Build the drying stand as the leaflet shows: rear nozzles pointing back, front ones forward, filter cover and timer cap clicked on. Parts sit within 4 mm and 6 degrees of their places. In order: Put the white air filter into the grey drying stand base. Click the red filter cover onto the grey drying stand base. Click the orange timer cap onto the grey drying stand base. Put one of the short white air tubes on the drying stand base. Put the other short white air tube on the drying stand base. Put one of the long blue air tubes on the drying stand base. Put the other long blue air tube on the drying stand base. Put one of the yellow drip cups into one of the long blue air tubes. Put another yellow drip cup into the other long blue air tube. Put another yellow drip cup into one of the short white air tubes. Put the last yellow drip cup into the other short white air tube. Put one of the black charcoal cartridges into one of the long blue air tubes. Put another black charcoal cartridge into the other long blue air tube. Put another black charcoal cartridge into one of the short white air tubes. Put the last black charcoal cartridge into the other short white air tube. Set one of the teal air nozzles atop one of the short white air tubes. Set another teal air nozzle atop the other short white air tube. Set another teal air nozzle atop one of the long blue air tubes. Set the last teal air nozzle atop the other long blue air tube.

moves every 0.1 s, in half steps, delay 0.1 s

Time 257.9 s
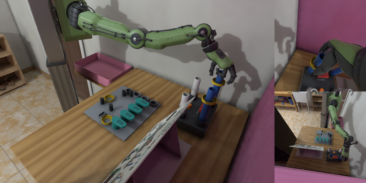C537 R597604417515599507565496424071t515503625i524590625m507590625r490540566e504573453

R497452501500492500500
R499466502500494500500
hold
R500494500500498500500
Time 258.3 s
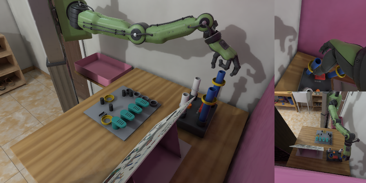C537 R597594417514599508569496428071t515503625i524590625m507590625r490540566e505568453

hold
hold
hold
R499492502e500496500
R500480500e500482500
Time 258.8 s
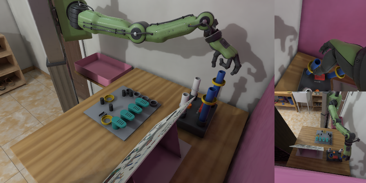C537 R597594417514599508570496428071t515503625i524590625m507590625r490540566e505567453

R500466500e500468500
R500452500e500458500
R499446502e500454500
R501446503e500452500
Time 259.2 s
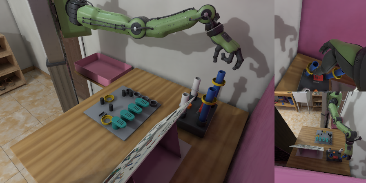C537 R597586417515599508570496428071t515503625i524590625m507590625r490540566e505561453

R502452501e500452500
R502452501e500452500
R500454500e500454500
R500452500e500454500
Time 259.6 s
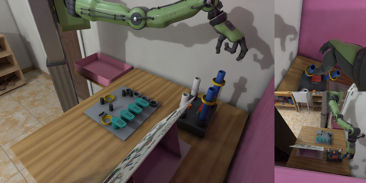C537 R597575418515599508570496428071t515503625i524590625m507590625r490540566e505551453

R500452500e500454500
R500452500e500454500
R500452500e500454500
R500454500e500454500
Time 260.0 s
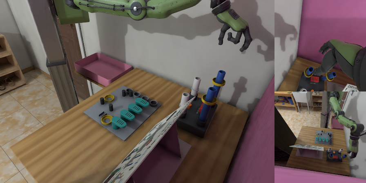C537 R597567417515599508570496428071t515503625i524590625m507590625r490540566e505541453

R502462501e500456500
R502476501e500470500
Re500488500
hold
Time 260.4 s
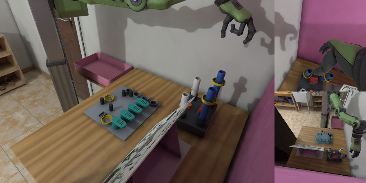C537 R597559417514599508570496428071t515503625i524590625m507590625r490540566e505532453

hold
hold
hold
B498500499
B489500494
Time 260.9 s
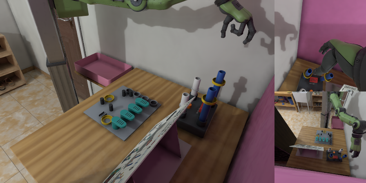C537 R597559417514599508570496428071t515503625i524590625m507590625r490540566e505532453

R498498499 B474500485
B459501475
R485490490 B450501470
B451501471
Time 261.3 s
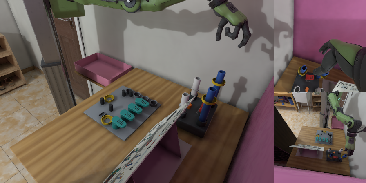C537 R590560411514599508568496427071t515503625i524590625m507590625r490540566e494533446

B460501478
B477500486
R516508513 B495500491
R515508510 B510500482
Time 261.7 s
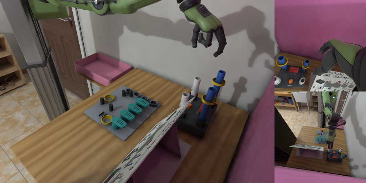C537 R559558388516598507562496421071t515503625i524590625m506590625r490540566e473532433

R507506503 B519500464
R498500493 B526499447
R493498489 B528499439
B527499442
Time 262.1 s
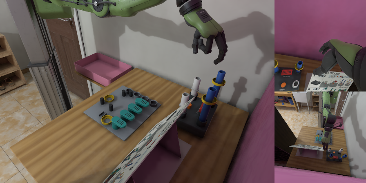C537 R556559375515599505555496416071t515503625i524590625m506590625r490540566e472533426

B521499456
B512500476
R501498508
R497496508
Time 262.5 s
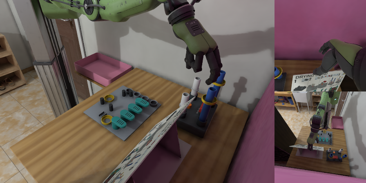C537 R545559352516599504543496410071t515503625i524590625m506590625r490540566e468532415

hold
hold
hold
hold
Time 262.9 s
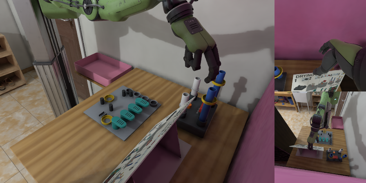C537 R545559353516599503543496410071t515503625i524590625m506590625r490540566e469532416

hold
hold
R494508513499500506500
R488522527500500512500
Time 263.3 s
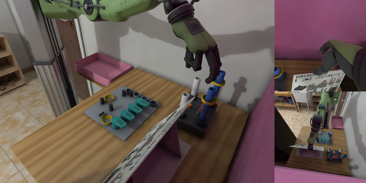C537 R545559353516599503543496410071t515503625i524590625m506590625r490540566e469532416

R479540543499502520500
R465550558498502526500
R453558570496502530500
R445560575494500527500
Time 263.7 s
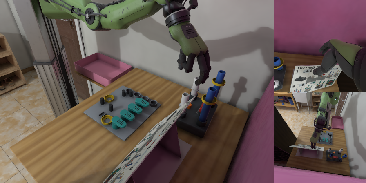C537 R540566361504600502543500410071t515503625i524590625m506590625r490540566e467543417

R439564574490498525500
R437566572489496523500
R435568569485492518500
R435570569484488514500
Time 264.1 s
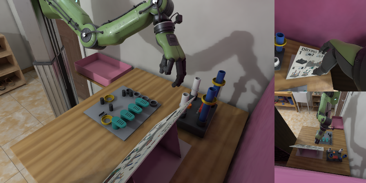C537 R529577374488599496543502410071t515503625i524590625m506590625r490540566e459562417

R436572567484484510500
R437574568485480508500
R440574566485474504500
R442574566488470502500
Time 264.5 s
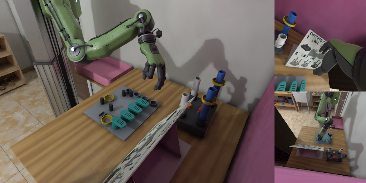C537 R514593389480596481553494415071t515503625i524590625m506590625r490540566e442577416

R444572567492468501500
R443572568496468499500
R445570571501468496500
R443568572505466497500
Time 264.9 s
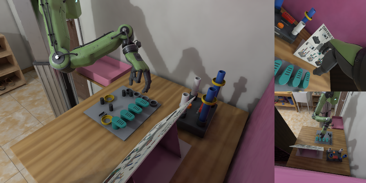C537 R502608401486594470570488430071t515503625i524590625m506590625r490540566e422585415

R440566576508466497500
R438564576512468498500
R436562576517472496500
R434560575518472499500
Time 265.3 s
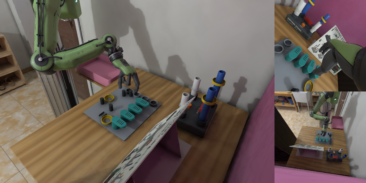C537 R490621416495596472585489448071t515503625i524590625m506590625r490540566e402587414

R430558575520474499500
R429556570522476499500
R428558566522480499500
R428560560522484501500
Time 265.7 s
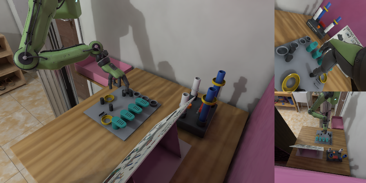C537 R476633431501599485593494463071t515503625i524590625m506590625r490540566e385584415

R438560548520488503500
R453556533514490502500
R471546520508492501500
R484534510504496501500
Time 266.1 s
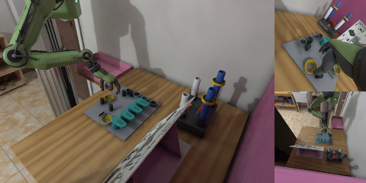C537 R465643440500600497596499471071t515503625i524590625m506590625r490540566e373583420

R493518503502498500500
hold
hold
hold
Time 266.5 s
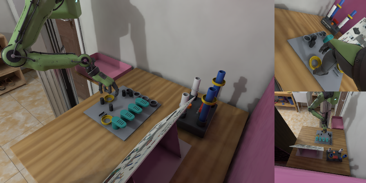C537 R462649442500600500597500474071t515503625i524590625m506590625r490540566e370584422

R500500500
hold
R502500500
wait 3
R502512498
R502522498
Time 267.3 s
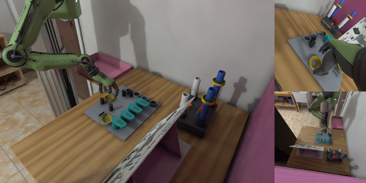C537 R462649442500600500597500474071t515503625i524590625m506590625r490540566e370584423

R502530500500498500500
R500532500
R500528500500498500500
R500518500
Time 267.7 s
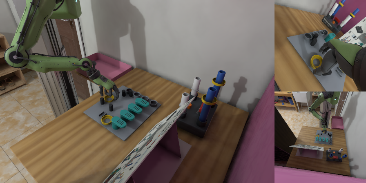C537 R462655442500600500597500475071t515503625i524590625m506590625r490540566e370587426

R500508500
hold
hold
R500500500t500504500i500495500m500495500
hold
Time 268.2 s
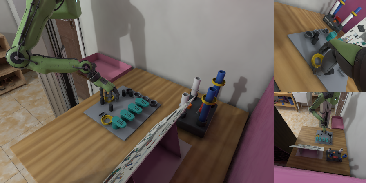C537 R462657442500600500597500476071t515503625i524590625m506590625r490540566e370588428

Ri500495500m500495500
Rt500504500i500495500m500495500
Ri500495500m500495500
Rt500504500i500495500m500495500
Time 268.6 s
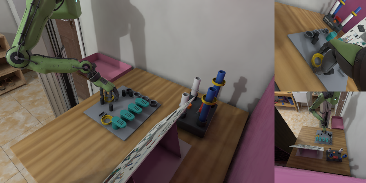C537 R462658442500600500597500476061t515507625i524584625m506584625r490540566e370588428

Rt500504500i500495500m500495500
Rt500504500i500495500m500495500
Rt500500499i500499500m500499500
Rt500506500i499498500m500498500
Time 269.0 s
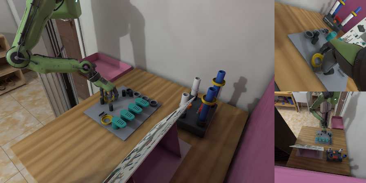C537 R462658442500600500597500476054t515510625i524579625m506579626r490540566e370588428

Rt501511500i499497500m500496499r500500497
Rt501514499i499495499m500495498
R500496500i500494499m500494498r500500497
R500486500t501514498i500492499m500492498r500500497
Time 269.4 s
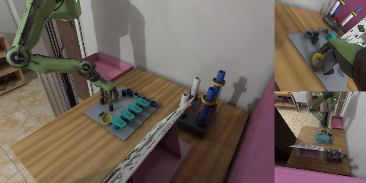C537 R462657442500600500597500476052t515511625i524579625m506579625r490540563e370588428

R500476500500502500500
R500468502r500500497
R500470500500502500500t500514499r500501497
R500474500500502500500
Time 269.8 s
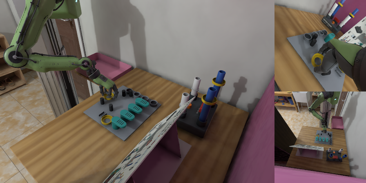C537 R462652442500600500597500475052t515511624i524578625m507578625r490540560e370586425

R500484500
Rr500501498
hold
hold
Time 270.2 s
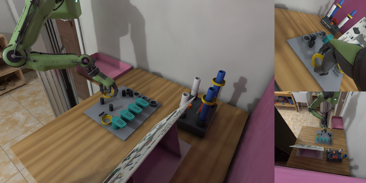C537 R462650442500600500597500474052t515511624i524578625m507578625r490542557e370584422

R508494499500502500500r500501499
R523486495498504498500
R550474487497506493500
R574466479495510491500
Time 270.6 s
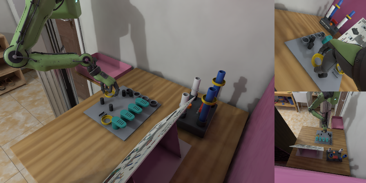C537 R465648441501600499596498472052t515511624i524578625m507578625r490543556e372585422

R589460473494514489500
R593458469493516491500
R594454465493518491500
R592452463493520493500
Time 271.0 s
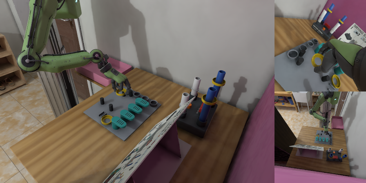C537 R483640436508600495592491463052t515511624i524578625m507578625r490543556e384591423

R593448461492522497500
R591446459494524499500
R587446456495526503500t502515499i499493499
R583446456497526506500
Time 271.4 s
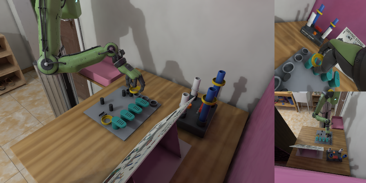C537 R502630428508599490585488449052t515511624i524578625m507578625r490543556e403596425

R579446461501524510500
R574448462502522512500
R574450464504520513500
R574450464506518513500
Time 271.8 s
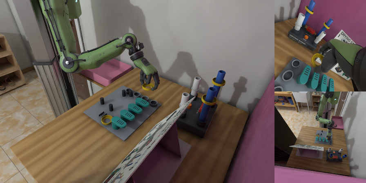C537 R518619420499599490576494435052t516511624i524578625m507578625r490543556e427596430

R580450463508514511500
R585450460509510507500
R588452454506506501500
R586458450505504495500
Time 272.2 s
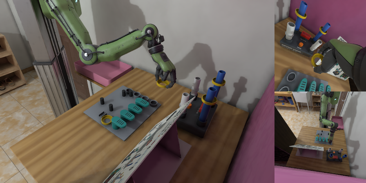C537 R535609413490599497569504428052t516511625i524578625m507578625r490543556e450587434

R583468445504502488500
R577482445502502484500
R560502452500500484500
R542522464498498488500
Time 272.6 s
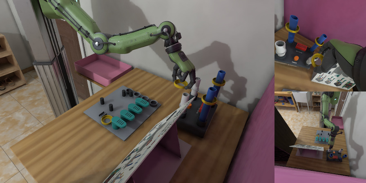C537 R552604402497600500568502427052t516511625i524578625m507578625r490543556e464574434

R521532479497498492500
R509530491
R500520498498498498500
Rt500514498
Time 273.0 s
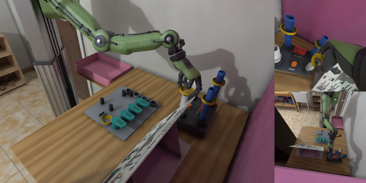C537 R556609398502600499569498428052t516511625i524578625m507578625r490543556e467571435

hold
hold
hold
R500504500501502496500
R500510498501504496500
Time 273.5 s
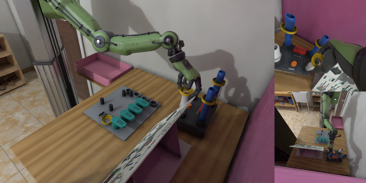C537 R556610398502600499570498428052t515511624i524577625m507578625r490543556e466571435

R500514498
R500514500500500498500
R500514502
R500512502
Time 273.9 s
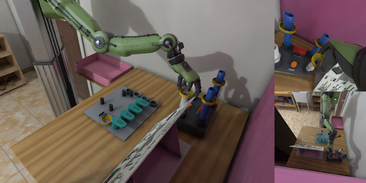C537 R556612398505600499569496427052t515511624i524577625m507578625r490543556e466572435

R500506500
hold
hold
R500508500
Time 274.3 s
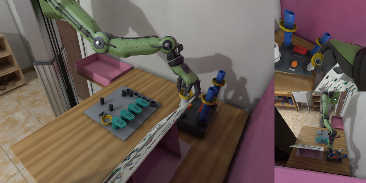C537 R556614398505600499569496428052t515511624i524577625m507578625r490543556e465573435

R500516500500498500500
R500526502
R500530502500496500500
R500534500
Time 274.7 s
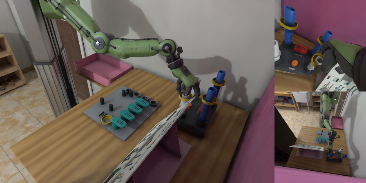C537 R556618398505600499570496428052t515511624i524577625m507578625r490543556e465573435

R500534500500496500500
R500534500
R498532500500496500500
R500524500
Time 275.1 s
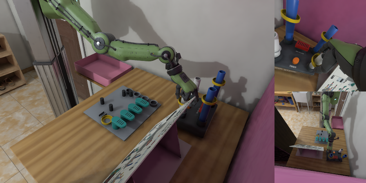C537 R556625398505600499571496430052t515511624i524577625m507578625r490543556e465574436

R500516502
R500508502
hold
hold
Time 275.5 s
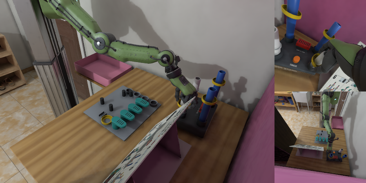C537 R556628398505600499572496431052t515511624i524577625m507578625r490543556e465574437

Rt500507500i499497500m500497500
Rt500500501i500499500m500499500
Rt500498500i500502500m500501500
Rt500498500i500503500m500503500
